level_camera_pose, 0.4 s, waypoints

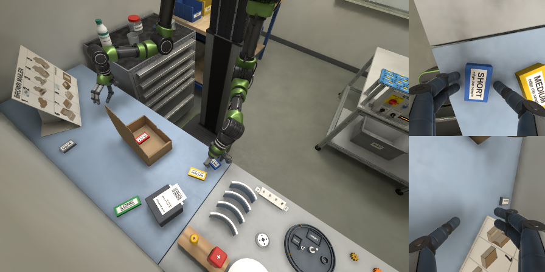R -499 752 726, -24 77 -60, -27 -64 -72, 58, tips 0 -38 146, 12 38 147, -12 37 147. L 106 844 429, 0 100 1, -78 0 -62, 58, tips 0 38 145, 12 -37 147, -12 -37 147. Base. Camera 1711, 5 82 57, 100 -7 0
R375688432476577440473436428058t500500500i500500500m500500500 L527711357500600501422500438058t500500500i500500500m500500500 B500500500

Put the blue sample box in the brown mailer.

R375688432476577440473436428059 L527711357500600501422500438043t500491500i500508500m500508500
